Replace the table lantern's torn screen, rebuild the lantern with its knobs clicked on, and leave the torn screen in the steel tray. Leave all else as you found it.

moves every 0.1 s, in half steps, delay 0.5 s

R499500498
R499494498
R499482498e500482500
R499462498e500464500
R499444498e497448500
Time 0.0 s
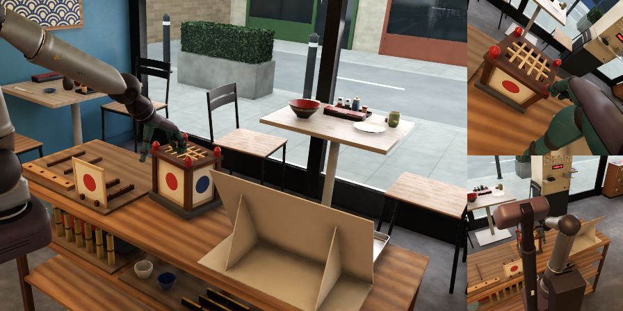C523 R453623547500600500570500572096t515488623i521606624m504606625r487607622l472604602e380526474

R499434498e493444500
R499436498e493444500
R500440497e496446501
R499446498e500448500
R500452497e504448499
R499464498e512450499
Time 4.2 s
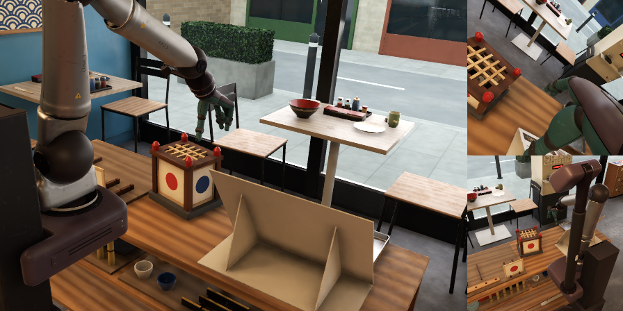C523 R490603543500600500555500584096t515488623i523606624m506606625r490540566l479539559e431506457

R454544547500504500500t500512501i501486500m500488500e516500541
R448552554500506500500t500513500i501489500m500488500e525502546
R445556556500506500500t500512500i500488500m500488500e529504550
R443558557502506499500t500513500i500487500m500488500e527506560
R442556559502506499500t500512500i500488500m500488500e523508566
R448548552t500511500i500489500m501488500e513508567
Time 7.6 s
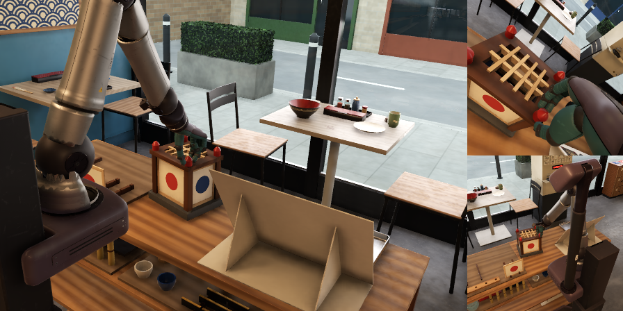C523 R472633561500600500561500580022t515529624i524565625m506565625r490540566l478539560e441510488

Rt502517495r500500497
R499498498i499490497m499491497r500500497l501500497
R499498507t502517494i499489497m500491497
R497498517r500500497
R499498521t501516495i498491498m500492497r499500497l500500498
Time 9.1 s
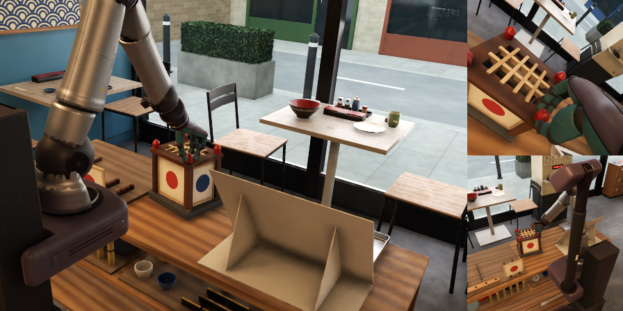C523 R472632564500600500561500579014t515532624i523561625m506561625r490541557l479540552e440510489

R500500496m500497498
Rt500509497i499495498m500496498
Rt500513496i499494498m500495498
Rt501515495i498493498m500494498
R498488501t500508498i499496499m500497499
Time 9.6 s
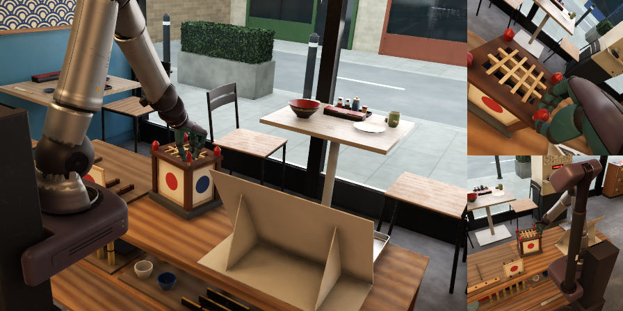C523 R471630561500600500561500579014t515532624i523561625m506561625r490543556l478542551e438509486

R495464509t501500500i500499500m500499500e498494472
R483450528t500499500i500499500
R464460560
R445480589t500502500
R437496608t500502500
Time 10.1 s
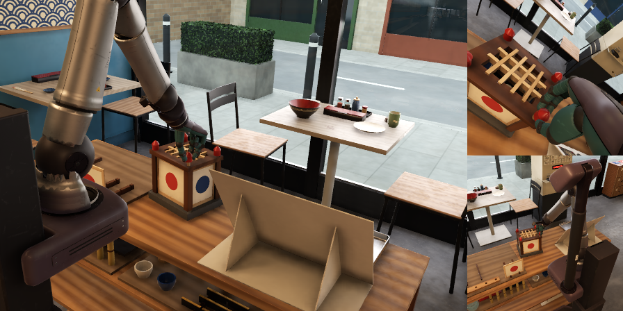C523 R472630561500600500561500579014t515533623i524562625m506562625r490543556l478542551e438509486

R433498615t500503500
R435498614500500500500
R434498612t500503499m500499499
R434500612t500503499i500498499e514542584
R434508612t500504499e511548590
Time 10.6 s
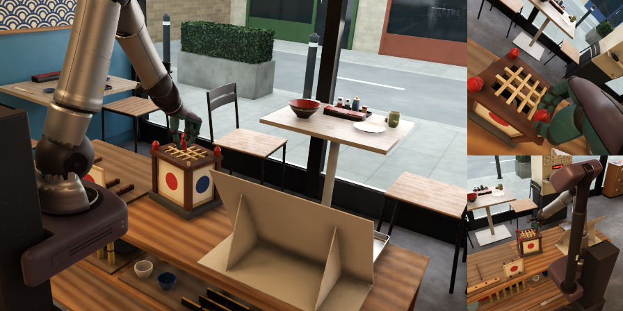C523 R464623575500600500561500579016t515530624i524562625m506561625r490543556l478542551e440510488

R437522608e504556596
R443546599t500504499m500498499e497562599
R452572584e490568598
R461596566i500498499e486572596
R471612550t500505498i499497499e483576588
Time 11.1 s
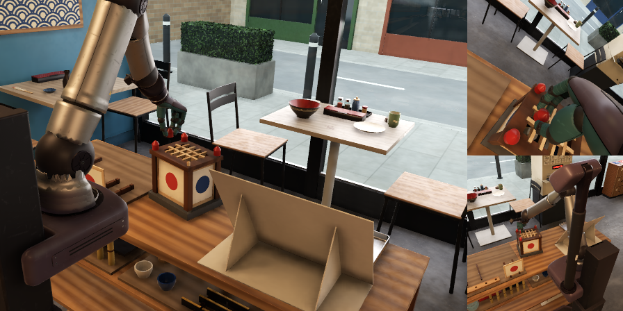C523 R450624599500600499561500579016t515531624i524561625m506562624r490543556l478542551e443518505

R476620538e482578582
R481624534e479584577
R481624529t500502500i499500500m501500500r500497510l501497508e480586572
R485622525t500506499i499498500m500499500r500498508l501497507
R488612517t501511498i499496499m500496499r500499503l501499503
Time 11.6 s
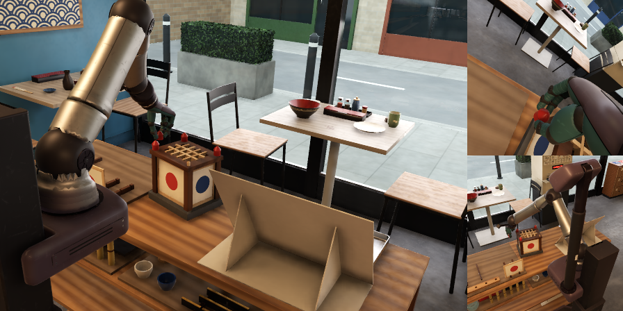C523 R440639617500600499561501579015t515531624i524561625m506561624r490543556l478542551e441532525

R495596507t501511497i499495498r500500497l501501498
R496572502t500505499i500497499m500497499r500500498l500500499
R499544498t500499500i500499500m500500499r500500502l500499501
R499520498t500497500i500502500m500502500r500500502
R501506497t500495500i500504500m500504500
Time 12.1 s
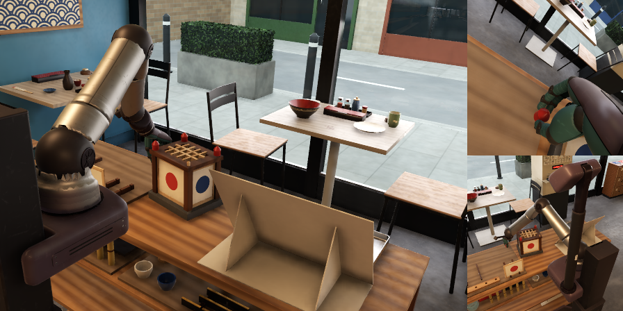C523 R437665624500600499561500579015t516533624i523562625m506562625r490541563l479539557e437549540

Rt500495500i500505500m500505500
Ri500504500r500500501l500500501
Rt500497500i500503500m500503500r500500502
Rr500500502l500500502
R501494497r500500502
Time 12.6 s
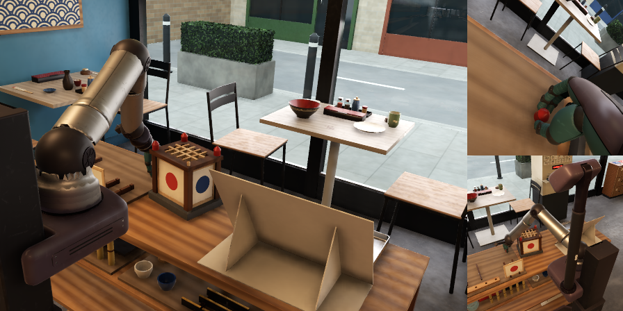C523 R436675624500600500561500580019t515530624i524564625m506564625r490540563l479539557e435556544

R501472497
R503440496
R509408491e520442464
R519384484e529428450
R525374479
R531368476
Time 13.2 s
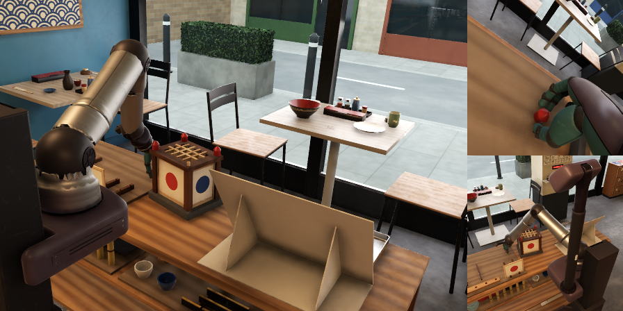C523 R436675624500600500561500580029t515525624i524569625m506569625r490540565l478539559e435556544

R532370474
R534370470
R546380462e531436423
R560392453e535442421
R578418440
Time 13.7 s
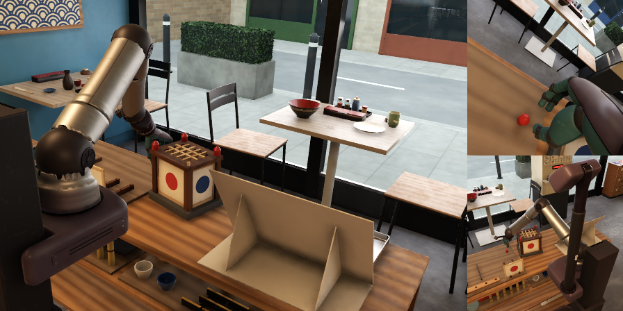C523 R440652622500600500561500579029t515525624i524569625m506569625r490540566l478539559e440541533

R593444430
R603470423
R609486418
R611494417e537480435
R610498415e538484437
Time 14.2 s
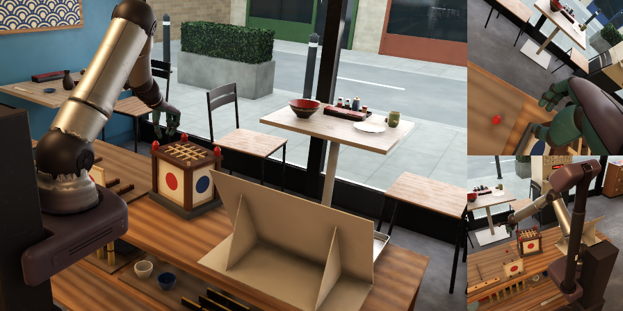C523 R450628614500600500561500579029t515525624i524569625m506569625r490540566l478539559e446526517

R608498416e538490437
R606498417e537492440
R594498428e534496446
R578498440e530500457
R549498463
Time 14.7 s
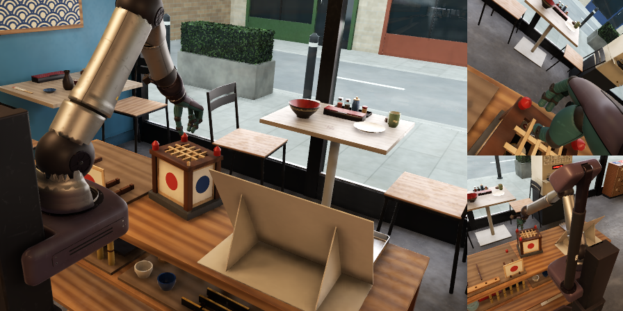C523 R470624599500600500561500580029t515525624i524569625m506569625r490540566l478539559e453520502

hold
hold
hold
hold
R501514497
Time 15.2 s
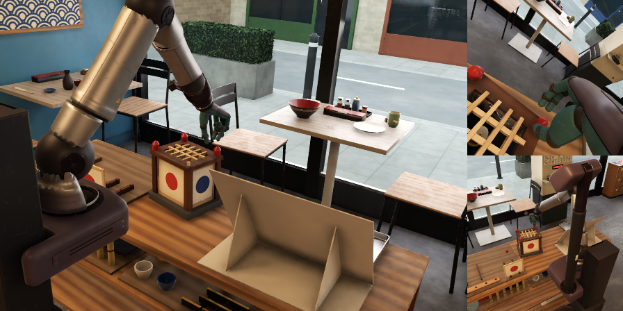C523 R490624584500600500561500580029t515525624i524569625m506569625r490540566l478539559e459519491

R502530499
R501544497
R499546498t500504500i500496500m500496500
R501536497
R499522498i500496500
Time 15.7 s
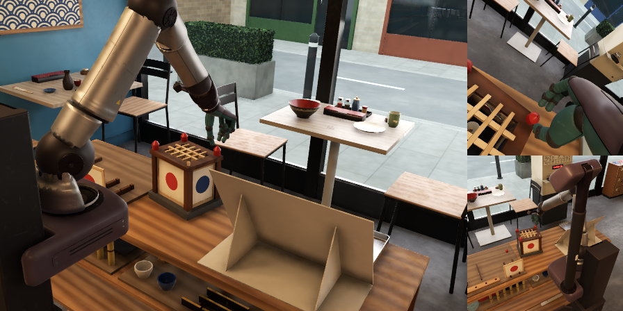C523 R492624583500600500561500580029t515525624i524569625m506569625r490540566l478539559e459519491

Rt500503500i500496500m500496500
Ri500496500
Rt500503500
Rt500508498i499497499m500498499
Rt502520493i498491496m500492496r500500497l501501498
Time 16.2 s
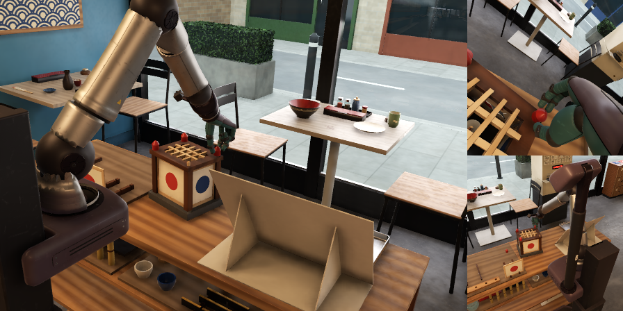C523 R492633583500600500561500580022t515528624i524565625m506565625r490540566l478539559e459521497

Rt503528488i498486494m500488494
R495498498t503523491i498488496m500489495r500500497l501501497
R485498496t503523491i498487496m499488495r500500497
R480498496l500500498
R479498497t502521492r500500497l500500498
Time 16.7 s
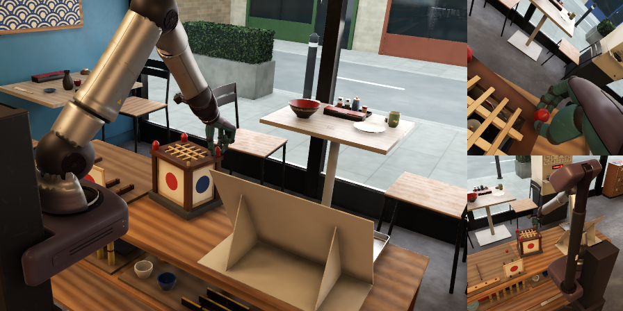C523 R492633583500600500561500580015t515532624i523562625m506562625r490540565l478539559e459522497

R483496497t502518493i498489496m500490496l500500498
R488492497t502516495i498490497m501491497r500501497l500501498
R496488497t503514495i499491497m501492497l500501498
R506488499t503513496i499492497r500501498l500501498
R515486499t503512496m500493497r500501498l500501498
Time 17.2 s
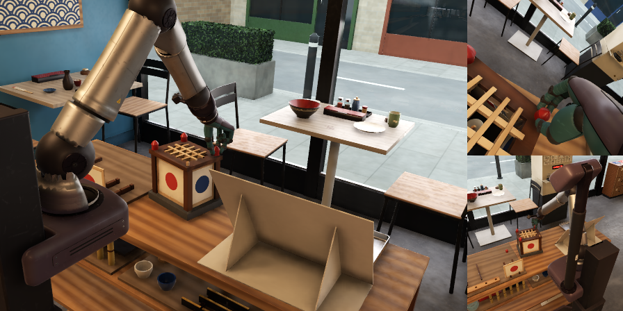C523 R490633583500600500561500579012t515534623i524561625m505562624r490540561l479540555e457521498

R520488499t502508498i499495498m500495498
R517490498r500501499
R510494497t501510497r499501499
Rt501512496i499494498m500495498
Rt502514496i498493498m500493498
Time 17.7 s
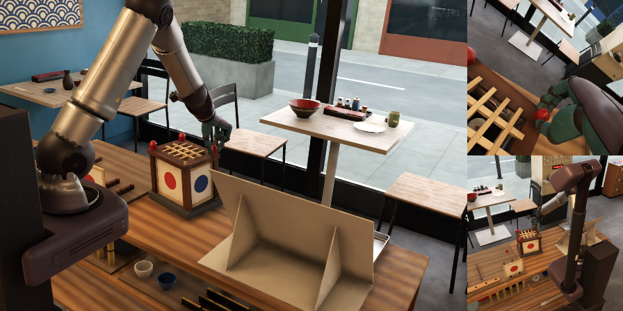C523 R490631583500600500561500579013t515533623i524561625m506562624r490541557l478541552e457520496

Rt502515496i498492498r500501500
Rt502515495m499492497
R499494498t501511496i499493498m499494497
R494472505t500504499i500498499m500498499r500499500
R486452516t499500500i500500499m501500500
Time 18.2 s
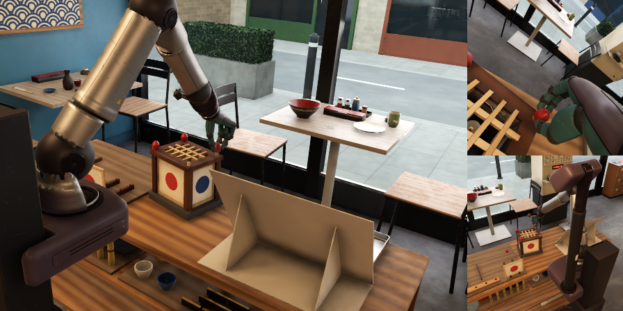C523 R492630583500600500561500579014t515533624i524561625m506562624r490543556l478542551e459521495

R464454544t500501500e496500506
R442472573e493510537
R422490596e489522563
R415498604e484528577
R415500604i500499500e480532578
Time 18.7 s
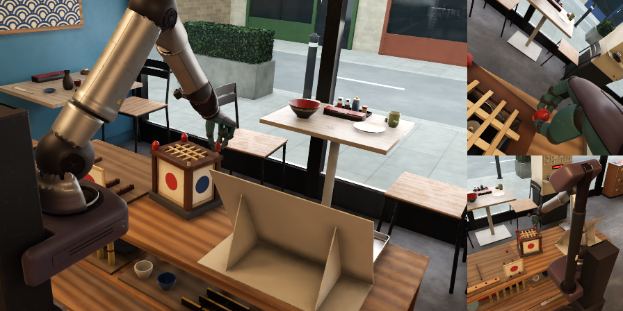C523 R492628584500600500561500580015t515532624i524562625m506562625r490543556l478542551e459520494

R415500604e479536581
R417502603t500503499i500498501e478542582
R417508603e474548584
R421524598t501504499i499498500m500498499e473556586
R425544592e470564590
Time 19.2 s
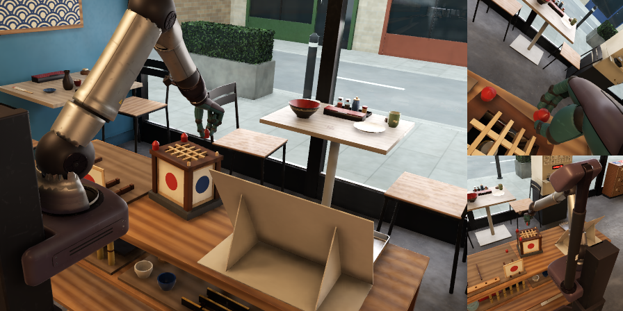C523 R479624601500600500561500580016t515531624i524562624m507562625r490542556l478542551e456524505

R435570581i499498499e471572587
R442590568t500505499e470580584
R451604559m499498500e469584577
R455610553i500497499e469590573
R456614552
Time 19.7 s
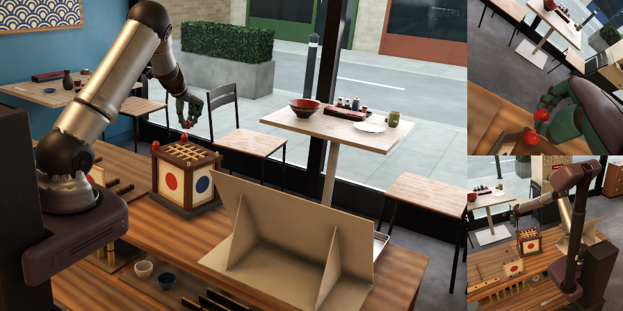C523 R461626623500600499561500580016t516531624i524562626m507562625r490542556l478542551e451534523

R459616549t501505499m500497499
R465616542
R472614534i499497499
R481600520t500506498
R489582510t500500499i499503499m501503499
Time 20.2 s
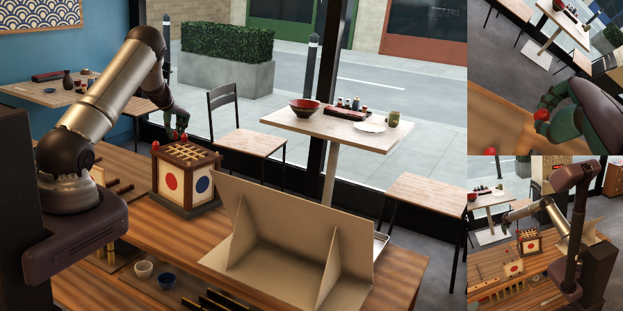C523 R450646638500600499561501579015t515532624i524562625m506562625r490542556l478542551e445552539

R496554502t500497499i500506499m501507499r500500503l500498504
R501530497t500496499i500507499m501508499r500499504l500499503
Rt500495500i500506500m500506500r500498507l501498506
Rt499495501i500502501m499502501l501500503
Rr500499504l500500503
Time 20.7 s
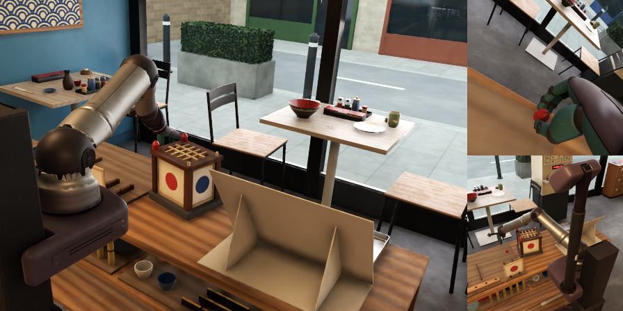C523 R443670646500600499561501580015t516532624i523562625m506562625r490542556l478542551e438570548

Rr500500502l500500502
Rr500500502
Rr500500502
Rl501500501
hold
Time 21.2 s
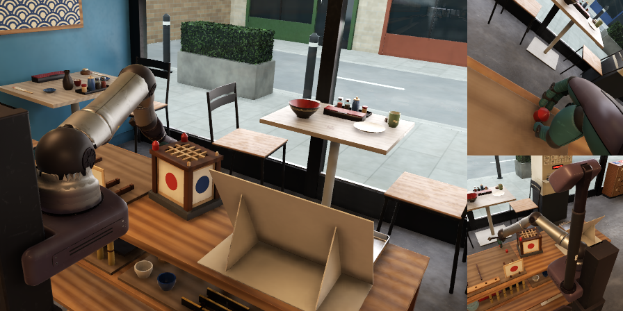C523 R443675646500600500561500580030t515525624i523569625m506570625r490540564l478540557e438573549

R501496497
Rl500499501
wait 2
R500468496e511486495
R503438492
R510404480
R520388464
R527380451
R530378443e532398442
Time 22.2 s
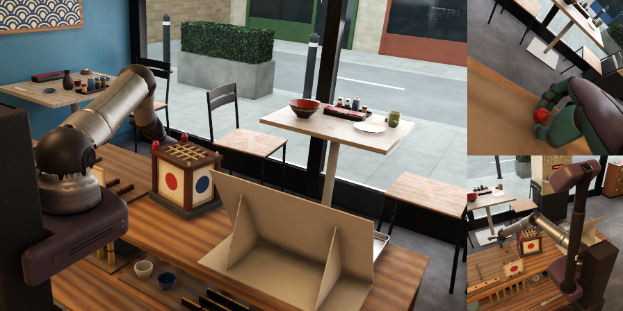C523 R443675646500600500561500580030t515524624i523569625m506570625r490540566l479539560e438573549

R533380440e533402435
R534382437e530408430
R536386432e528412424
R540394423
R548410410
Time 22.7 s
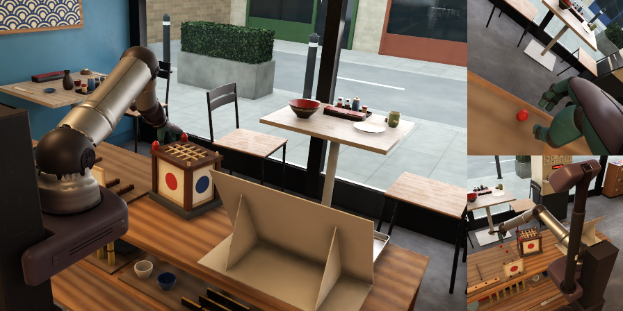C523 R446655641500600500561500579030t515524624i523569625m506570625r490540566l479539560e443553540

R552432401
R550458407
R542478422
R527490449
R514496473
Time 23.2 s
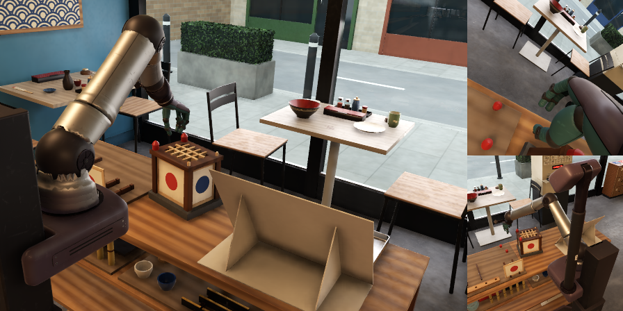C523 R454631627500600501561499579030t515524624i523569625m506570625r490540566l479539560e448534524

hold
hold
hold
R501514497
R502530495e507512514
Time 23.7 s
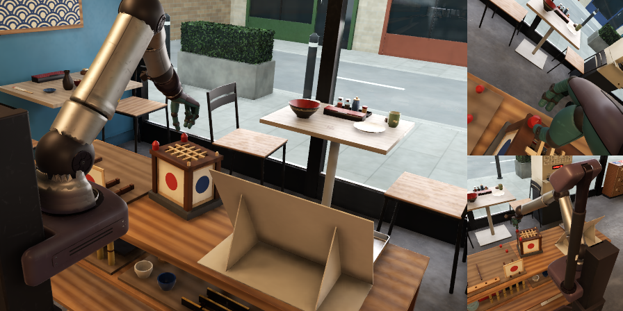C523 R462624611500600500561500580030t515524624i523569625m506570625r490540566l479539560e450525512

R502544495
R501544497t500504500i500496500m500496500
R501534497
R500522496t500504500i500496500m500495500
R500510496t500504500i500496500m500495500
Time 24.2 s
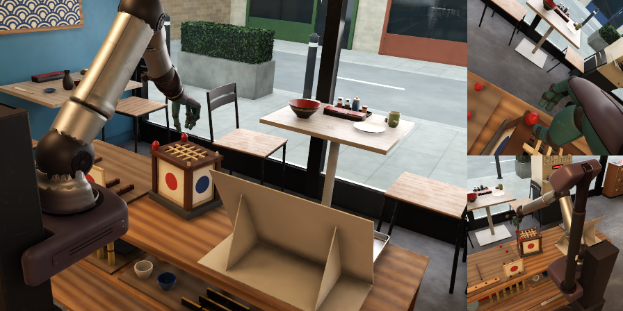C523 R463626610500600500561500579030t515524624i523569625m506570625r490540566l479539560e450525513

Ri500496500
Rt500499500i501500500m501500500
Rt501507498i499497499m500497499r500500499l500501499
Rt502519494i498491497m500492496r500500497l501500497
Rt503528489i498486495m499487494l501500497
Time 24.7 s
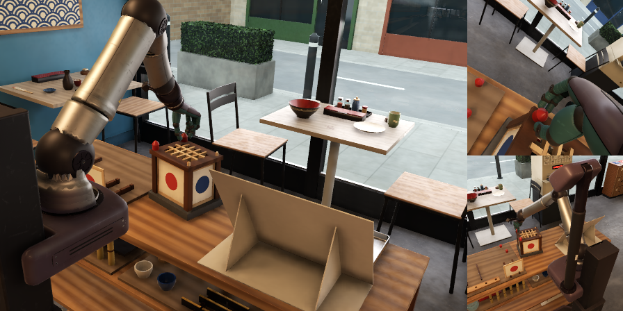C523 R463633610500600500561500579020t515529624i523565625m506564625r490540566l479539560e450528516

R500498491t503525490i498486495r500500497l501501497
R500498482t502518493i499488496m499490496r500500497l501501497
R501496475t502514495i498489497m500492497r500500497
R501496475r500500497l500500498
R501496479t501514495i498487496m500495498r500500497l500500498
R501492488
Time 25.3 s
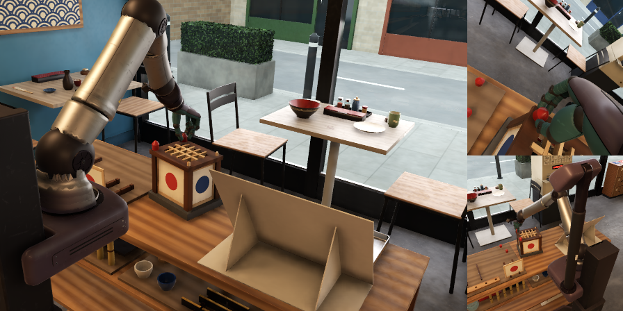C523 R463633610500600500561500579013t515534623i524564625m506561624r490540563l479539557e450528516

R500490496r500501498l500501498
R500488504
R502486513t501512496i497488496m500496498
R502486517t501509497i497490497m500497499r500501499l500501499
R501488515t501506499i498492498m501499500
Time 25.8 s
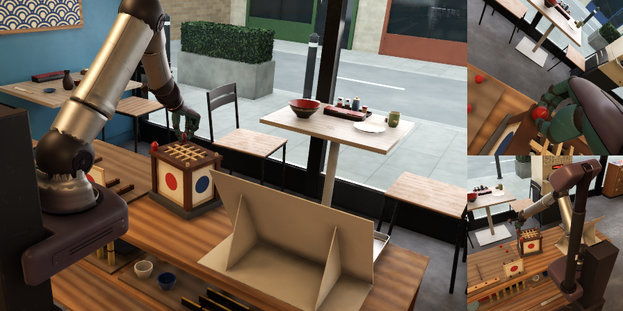C523 R463632607500600500561500580012t516535623i525565625m506559624r490540559l479540553e449525513

hold
Rt501507498r499501499
Ri498493498m500499500
Rt501506498i498494498r500501499
Rm499500500r500501499
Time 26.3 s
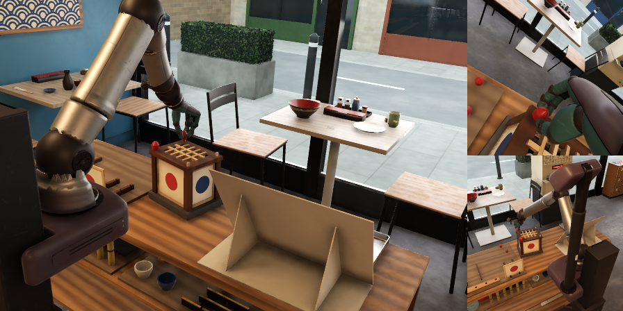C523 R463630609500600500561500579012t515534623i524564625m506559624r490541557l478541551e450526514

R499494498t501504499i499496499m500501500
R495474507t500502500i500499500m501500500
R485454520t500501500i501500500m501500500r500499500
R465460548t500501500
R447490575i500499500e490538554
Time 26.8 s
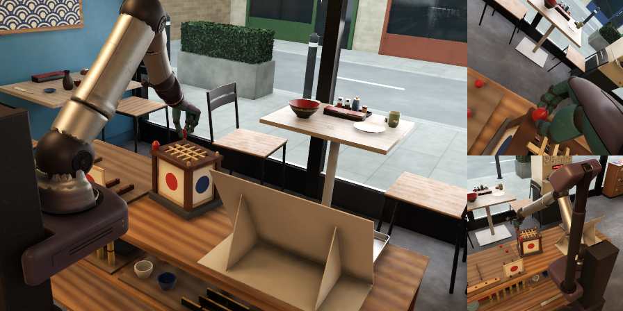C523 R463630610500600500561500580013t514533623i524563625m506560624r490542556l478542551e450526514

R441540580e487560578
R450582571e486572585
R461610552e482576582
R468624540i499499499m499499500
R474628533
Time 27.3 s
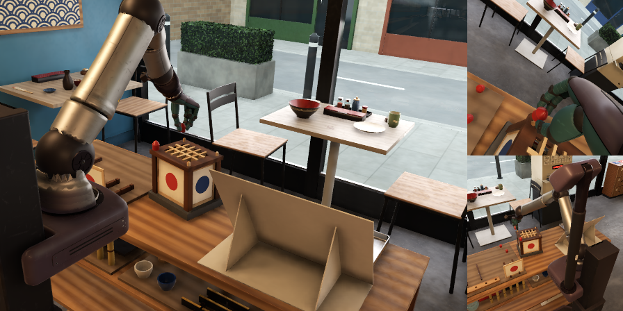C523 R460624615500600500561500580015t514532624i525564626m507560625r490542556l478542551e449528517

R475630532t501502499i499498499
R480630528
R484626521i500498500e479592557
R488610512t500503499e485580543
R495588504t500496500i500505500m501508500r500500501
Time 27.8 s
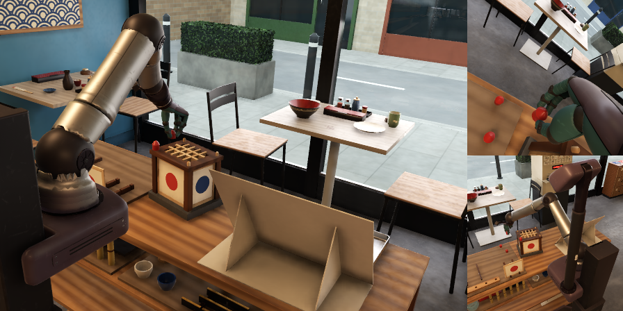C523 R450643629500600499561501579015t514532624i524564625m506560625r490542556l478542551e445543534

R498556501t500493500i500506500m501510500r500499504l500499501
R499530498t501492500i500506499m501509500l501498505
R501512497t501495501i500501500m500503501r500499506l500499504
Rt500498501l500499503
Rr500499503l501498503
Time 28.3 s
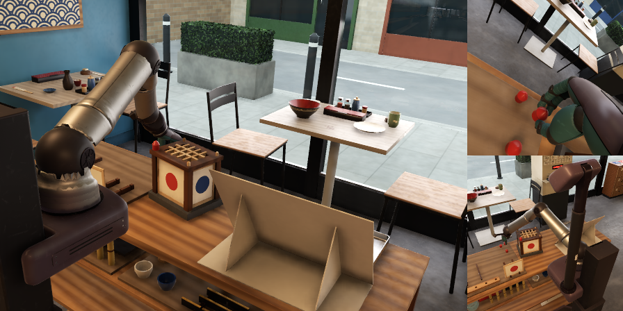C523 R446669634500600499561501579015t514532623i524565626m506560625r490542556l478542551e441560544

Rr500500502
Rr500500502l501499502
hold
R500482496r500500502l500501501
R500456496
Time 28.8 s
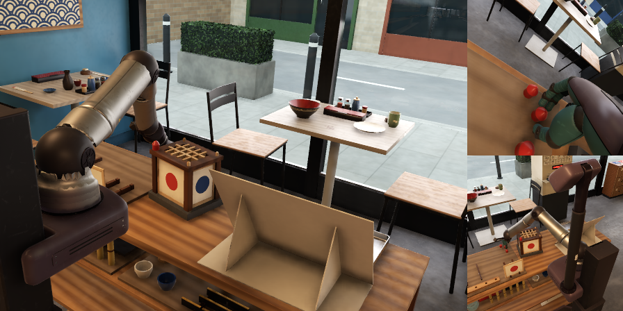C523 R446675634500600500561500579030t515524624i524569625m506569626r490540563l478540556e440563546

R500424487l500501501
R499400474
R498388459l500500501e511412450
R497382448e513406440
R496382442
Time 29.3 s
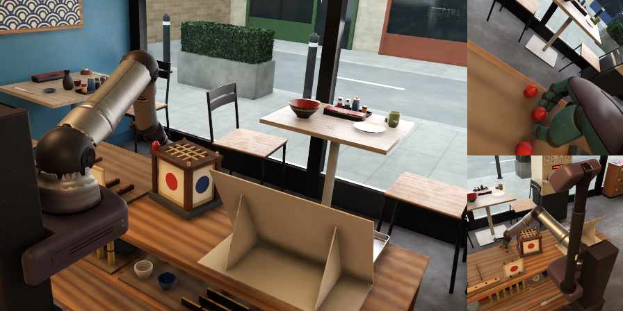C523 R446672634500600500561500580030t515524624i524569625m506569626r490540566l479539559e440562545

R497382439
R495386436
R495390429
R494400419
R493416403e495424407
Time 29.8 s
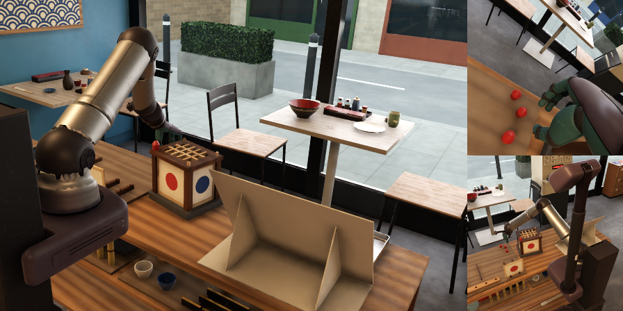C523 R446651627500600500561500579030t515524624i524569625m506569626r490540566l479539560e442543535

R492440388
R492464377
R491482382
R493492399
R494496427
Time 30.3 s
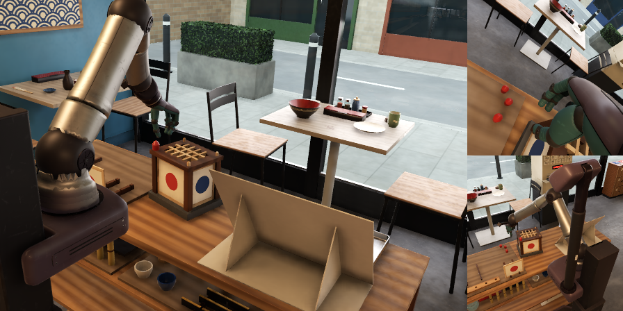C523 R444629612500600501561499579030t515524624i524569625m506569626r490540566l479539560e441525517

R498498459
hold
hold
hold
R502514499
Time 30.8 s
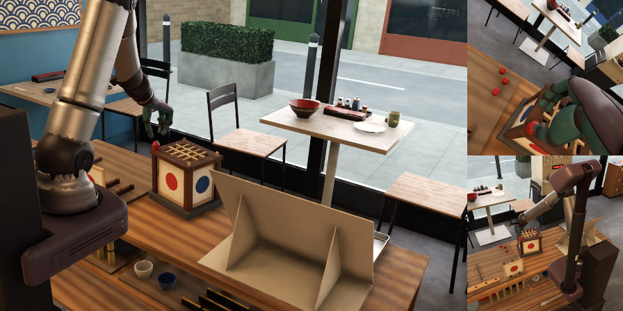C523 R443624590500600500561499579030t515524624i524569625m506569626r490540566l479539560e436514500

R502530499
R502544499
R501546497t500505500i500495500m500494500
R501534497
R498522496t500505500i500495500m500494500
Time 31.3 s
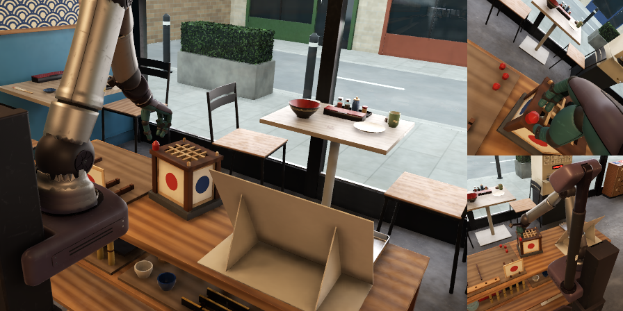C523 R442624588500600500561500579030t515524624i524569625m506569626r490540566l479539560e436513499

Ri500498500m500499499
Rt501509498i499496499m500495498r500501499l500500499
Rt500503500i500498500m500499500l501500500
Rt501507498i500496499m500495499l500500499
Rt501515495i499492498m499492497r500500497l500500498
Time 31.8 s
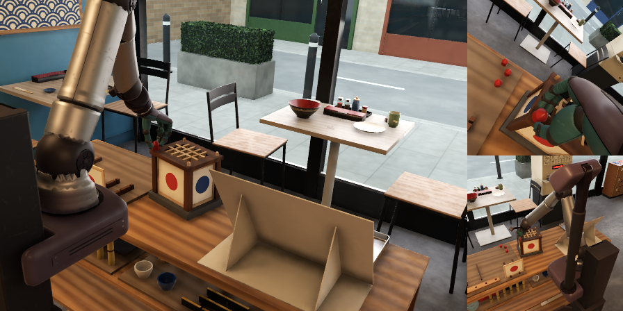C523 R443633588500600500561500580020t515529624i524564625m506563626r490540566l479539560e436516505

Rt502518494i498491497m499491496l500500497
R507498497t501513496i499493498m500493497r500500497
R519498498t501512497i499492498r500500497l501501497
R525498497t501511497i499493498m500494498e517502498
R523498498t500510497i499494498r500500497l501501498
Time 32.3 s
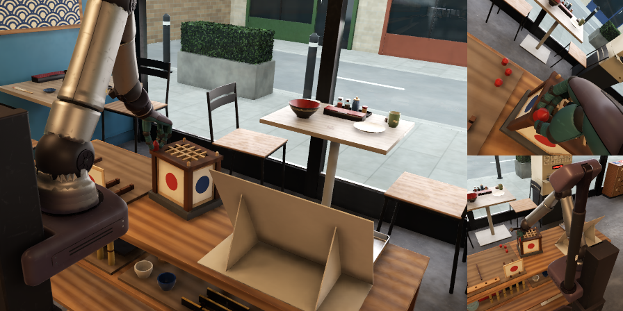C523 R442633588500600500561500579014t515533624i524562625m506561625r490541564l479539558e436516505

R519496498t500508498i499496499m500496499r500500497l500500498
R513492496t499506498i499496499m500498499l500500498
R506488495t499505498i499497499m500499499r499501498l500501498
R496486495t498504499i499497499m500499500l500501499
R485486496m500499500r499501500l500500501
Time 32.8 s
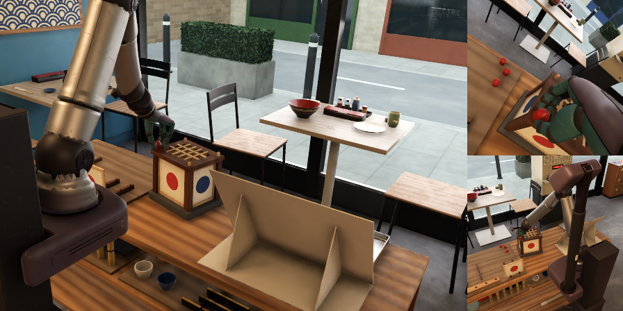C523 R445633589500600500560500580014t516532624i524562625m506560625r491540560l479540554e438516505

R478486495t499509498i499496499m500497499l500500501
R480488496t500509498r500501500l500501500
Rt501507498r500501499l500501499
R495496498t501506498
Rt501505499i500497499m500497499
